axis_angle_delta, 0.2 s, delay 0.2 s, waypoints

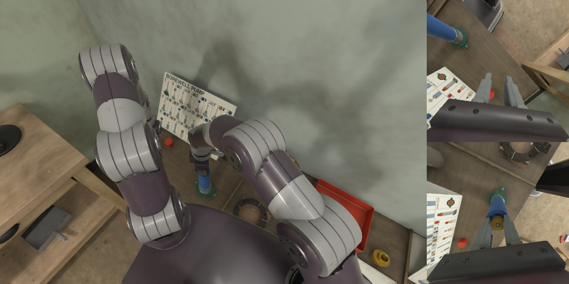R 308 208 222, 0 0 -100, -92 -39 0, 27. L 307 437 248, -14 -7 -99, -42 91 0, 29. Base. Head 24 56. Camera 7 32 931, 51 23 -83, 41 -91 0

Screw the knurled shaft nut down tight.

right position: 0.0 0.1 0.0; rotation: 0.00 0.00 -1.00 47.4; gripper: 1.9
left position: 0.0 0.0 0.0; rotation: 0.40 0.54 0.74 0.5
base: 0.0 0.0 0.0
head: -0.3 0.0
